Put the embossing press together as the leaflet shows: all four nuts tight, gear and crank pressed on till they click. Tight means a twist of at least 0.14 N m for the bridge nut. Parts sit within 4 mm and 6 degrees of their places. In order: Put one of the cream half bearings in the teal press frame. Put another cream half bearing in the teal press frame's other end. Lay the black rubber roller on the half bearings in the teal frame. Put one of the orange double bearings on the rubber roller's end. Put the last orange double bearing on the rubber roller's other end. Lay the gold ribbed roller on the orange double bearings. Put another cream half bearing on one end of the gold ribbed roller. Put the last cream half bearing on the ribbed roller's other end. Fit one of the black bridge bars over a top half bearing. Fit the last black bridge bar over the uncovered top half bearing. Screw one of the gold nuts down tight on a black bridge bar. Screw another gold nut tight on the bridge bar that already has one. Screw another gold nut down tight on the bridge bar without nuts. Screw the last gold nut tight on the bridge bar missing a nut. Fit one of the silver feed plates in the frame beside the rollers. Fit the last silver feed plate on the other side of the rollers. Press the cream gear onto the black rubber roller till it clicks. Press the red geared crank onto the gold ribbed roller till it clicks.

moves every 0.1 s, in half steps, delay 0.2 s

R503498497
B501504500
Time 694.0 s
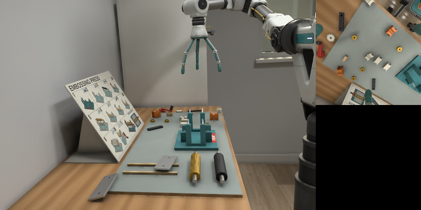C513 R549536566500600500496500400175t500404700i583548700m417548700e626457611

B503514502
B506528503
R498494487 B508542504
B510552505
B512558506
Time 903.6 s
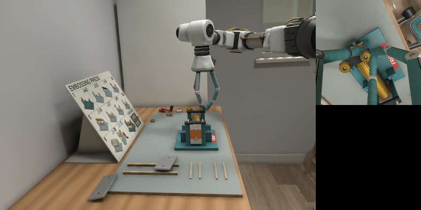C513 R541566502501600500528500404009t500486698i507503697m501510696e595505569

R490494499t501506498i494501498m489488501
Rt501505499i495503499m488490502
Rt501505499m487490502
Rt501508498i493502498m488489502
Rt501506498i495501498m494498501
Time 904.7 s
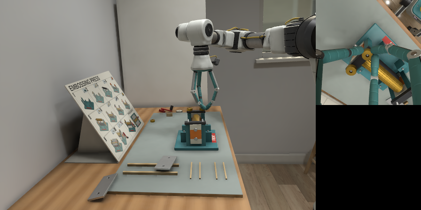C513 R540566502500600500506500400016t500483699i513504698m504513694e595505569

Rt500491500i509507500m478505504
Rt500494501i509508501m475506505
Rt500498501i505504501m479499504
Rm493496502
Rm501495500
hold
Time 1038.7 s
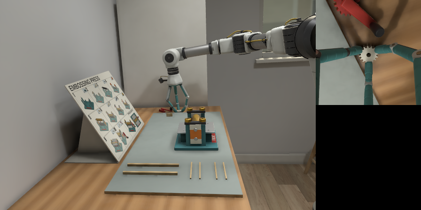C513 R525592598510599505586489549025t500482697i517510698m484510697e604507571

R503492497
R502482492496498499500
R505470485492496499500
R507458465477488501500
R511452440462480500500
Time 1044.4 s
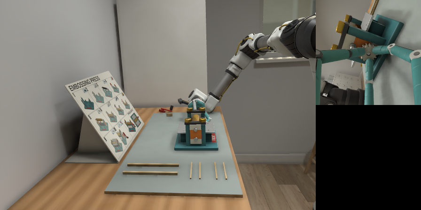C513 R535583510483513402515598511017t500487695i514508698m488509697e615512572

Rt500500501i493496497m505495498
Rt500492504i505503501m493501502
Rt500490505i506504502m492502503
Rt500488505i507505502m490503503
Rt500486505i504502501m491503502
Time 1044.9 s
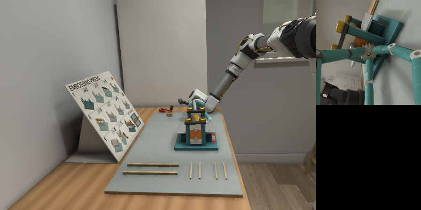C513 R535583510482513402515598510018t500486696i515508698m487509698e616512573

Rt500485505i501500500m498501500
Rt500484505m501500499
Rt500483505
R499494483t500482505m502499500
R500492487t500481505
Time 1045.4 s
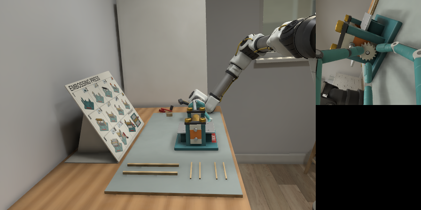C513 R535583511482513402516598510030t500484698i520512700m479512699e616512572

R500488494t500480505
R503482503t500479505
R504466514t500480504
R508450526503500499500t500490501
R508436539511500491500t500490501
R507438551523502482500t500502498i502501500m498501500
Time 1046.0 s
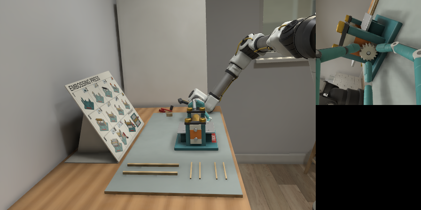C513 R535582512483513402516598511035t500475701i520511700m480511700e616511572

R497450573538508468500t500505498i505503500m495503500
R489468593552512458500t500505498
R477482615562520451500
R466492630567526450500
R457498639565532454500
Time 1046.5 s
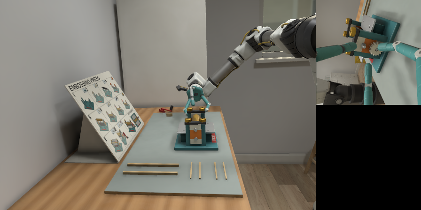C513 R535573523483532407530592526045t500470700i524514700m476514700e624503573

R452502642564536460500
R449502643559540467500
R448502641557544472500
R446502640555546480500
R446504640554548484500
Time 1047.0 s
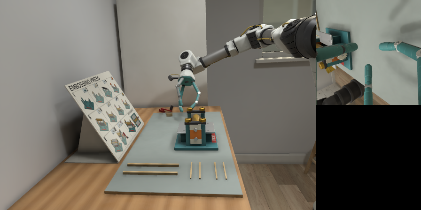C513 R527576552483573433562560550045t500471700i525514700m475514700e623501573

R447506638552548490500
R447506636551548493500
R450504627547546498500
R455504612542540501500
R466504586533532502500
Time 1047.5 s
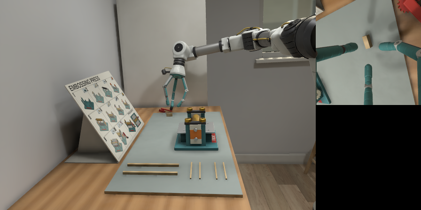C513 R515579583477593470583535543045t500471700i525514700m475514700e616504573

R477502558522522503500
R487500534514514502500
hold
hold
R501496498
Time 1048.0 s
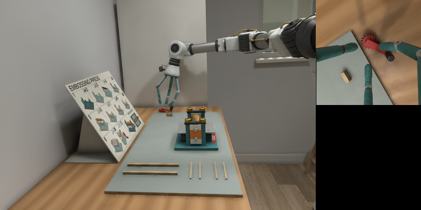C513 R508581602473596494591528531045t500471700i525514700m475514700e612507572

hold
hold
R499500496
R497506497
R493516496
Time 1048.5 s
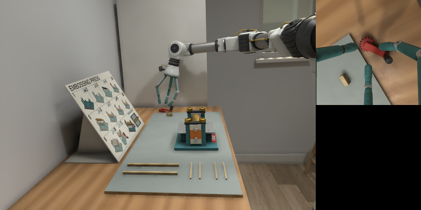C513 R507581602473596496591527530045t500471700i525514700m475514700e611507572

R489524496
R487530496
R488532498
R488532498
R489530496
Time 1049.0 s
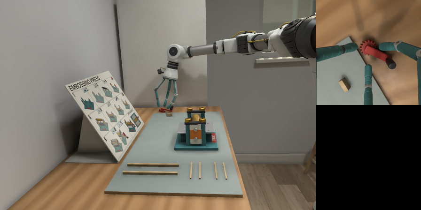C513 R505585602473596496591527530045t500471700i525514700m475514700e609508572

R492524498
R497516497
R499508497
hold
hold
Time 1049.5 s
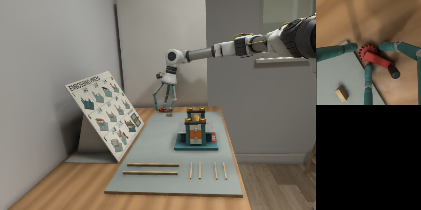C513 R503591602473596496591527530045t500471700i525514700m475514700e607511572

Rt500503500i497499500m503498500
Rt500509500i492496500m505497500
Rt500505500i491495500
Rt500505500i496497500m505498500
Rt500501500m501500500
Rt500512496i487492495m514492495
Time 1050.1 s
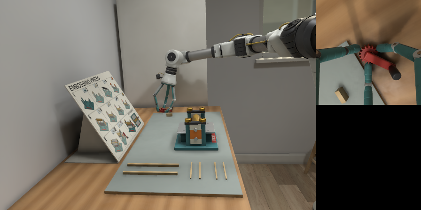C513 R503592602473596496591527530032t500478700i519511700m480512700e606511571

Rt500523492i473484488m527484488
Rt500526490i468482485m532481485
hold
Ri468482485m531480486
Rt500524491i467481484m532479485
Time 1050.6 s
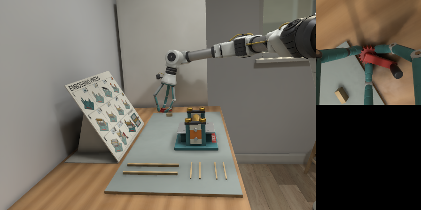C513 R503592602473596496591527530026t500482698i516509699m483511698e606511571

Ri466481484
Rt500525491m533479484
Ri465480483m534478484
Rt500526490i464480482m535478483
hold
R501494496
R503492497
R504484493500498500500
R509474484498496499500
R520460464492490499500
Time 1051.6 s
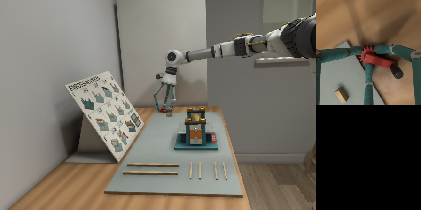C513 R503591602473596496591527530025t500482698i516510699m483511698e606511572

R531452443485484499500
R546450418477474499500
R553454395471466499500
R561462379461458502500
R563470371456452505500
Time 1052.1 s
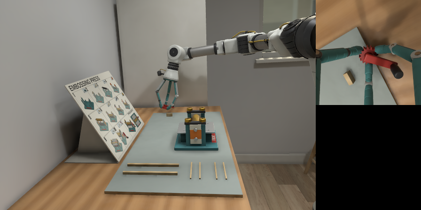C513 R507585594473596488589529536025t500482698i516510699m483511698e611508572

R562476367450448511500
R560478366446448518500
R559480366441448527500e527496502
R559480366436448534500e523504501
R555482364433452543500
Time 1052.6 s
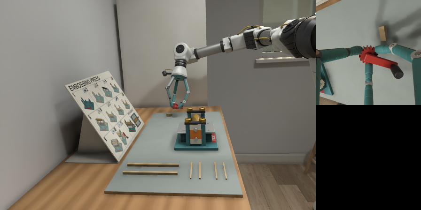C513 R519579567479586454573545552025t500482698i516510699m483511698e620502573

R552484366431456551500
R550486367430464559500
R548488373431472562500
R541494387438484560500t500525491i463481482m535477483
R534502404448490550500
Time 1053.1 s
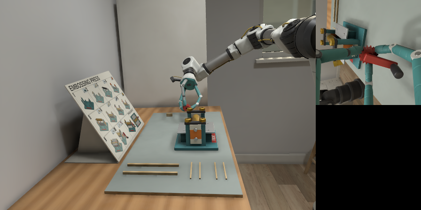C513 R530573538481551416537583542025t500482698i516510699m483511698e624501573

R524514432463496536500
R516522457477498524500
R509520478
R506516489i465479482m536478482
hold
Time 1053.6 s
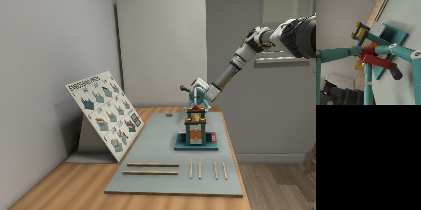C513 R535572520477514404505599513025t500482698i515510699m482510699e622505573

hold
R501500496
R501498496
hold
hold
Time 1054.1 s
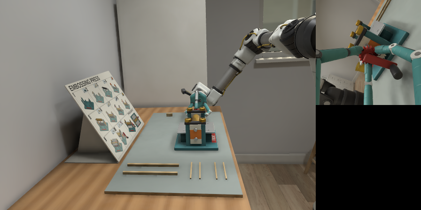C513 R536574518477511403503599511025t500482698i515510699m483510699e621507573

R501498492499500497500
R499498485498498493500m537479482
R496498473496498486500
R492498466495496482500
R492498466495496484500
R495498471497498489500
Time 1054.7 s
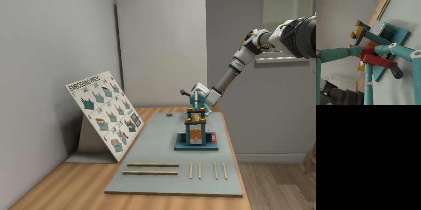C513 R535575516479511403507599509025t500482698i516509699m483511699e620507573

R497498476498500493500
R499498479i463480481m536478482
R499498479
R499498479
R499498479
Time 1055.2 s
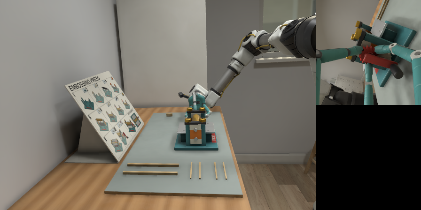C513 R534575511480510402514599507025t500482698i516510699m483511699e619508573

R499496479
R498496480
R499496483
hold
hold
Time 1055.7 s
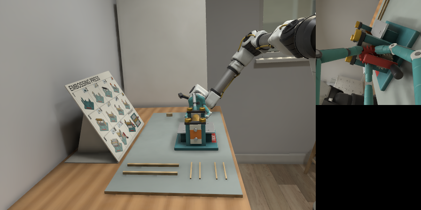C513 R534575508480510403514599507025t500482698i515510698m483511698e619509573

hold
R499496489
R500496494
R502496501
R502496507
R503496509
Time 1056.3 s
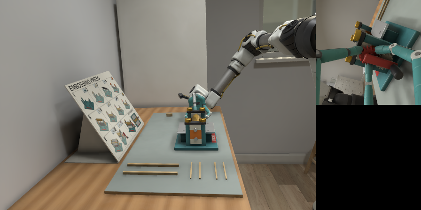C513 R534575508480510403514599507025t500482698i515510698m483511698e619508573

R505496512
R503496509500500500500t500524492m537478481
hold
R503496505
hold
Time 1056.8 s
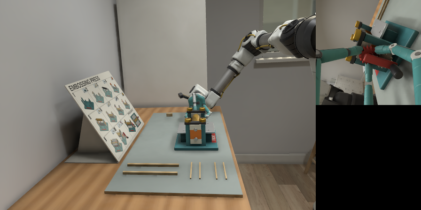C513 R534575509481510402514599508025t500482698i515510698m483511699e619509573

hold
R501496498
R501496492t500518494i472484487m528483487
R501496492t500506499i490495497m510494497
Rt500499500i501500500m499500500
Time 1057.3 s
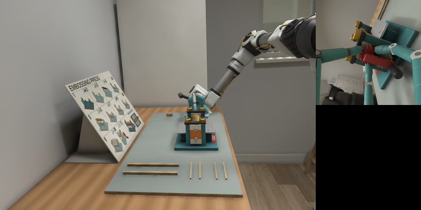C513 R534575509481510402514599507025t500482698i515510698m483511699e618509573

Rt500499500i501501500m499500500
Rt500498500i501501500m499500500
Rt500498500i501501500m499500500
Rt500497500i502501500m498501500
hold
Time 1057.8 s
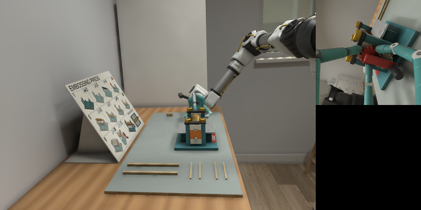C513 R534575509481510402514599507030t500480698i518512699m480512699e619509573

Ri502501500
Rt500498500i503501500
Rt500497501m499500500
hold
Rt500498501
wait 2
R502498501
R503498503
R505496512
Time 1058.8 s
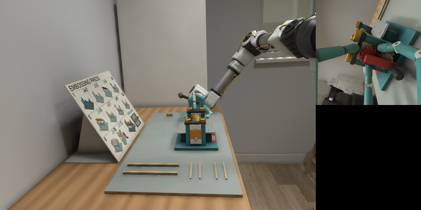C513 R534575508481510402514599507039t500474699i522513699m478513699e619509573

R506494521
R508492532
R512492542
R513486551
R512478552
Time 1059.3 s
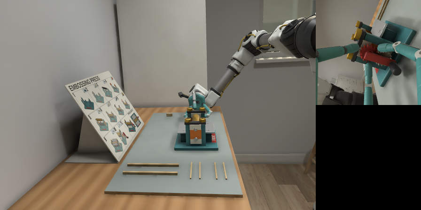C513 R534574512481510402514599507039t500474699i522513699m478513699e619508573

R512458548
R510440539t500497500i503501500m497502500
R508418528t500491500i508504500m492504500
R506402519t500486500i513507500m488507500
R505392510t500488500m489506500e534472499
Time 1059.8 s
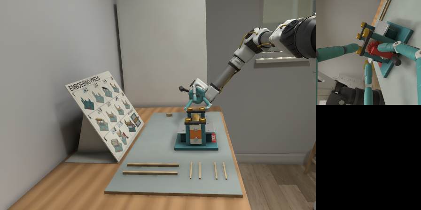C513 R536568522480510402514599508043t500472699i524514699m476514699e621506573

R503388503e537476497
R503396499t500498500
R503406499
R503426499
R503448499
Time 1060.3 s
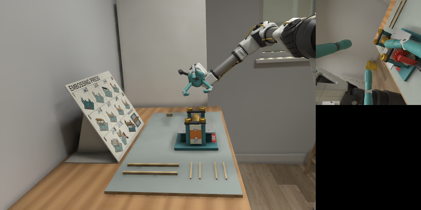C513 R537547524481511402514599508070t500459699i535521699m464521699e629499572

R503468497
hold
hold
hold
R501498498
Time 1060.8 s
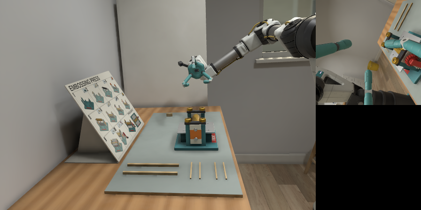C513 R537539524481510402514599508070t500459699i535521699m464521699e633496572

hold
hold
hold
hold
hold
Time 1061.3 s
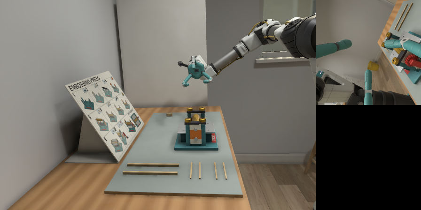C513 R537539524481510402514599507070t500459699i535521699m464521699e633496572

hold
hold
hold
hold
hold
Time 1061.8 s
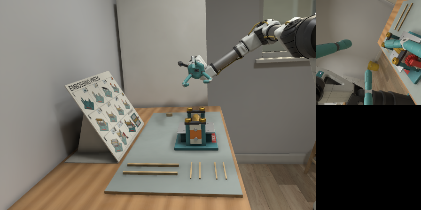C513 R537539524481510402514599507070t500459699i535521699m464521699e633496572

done
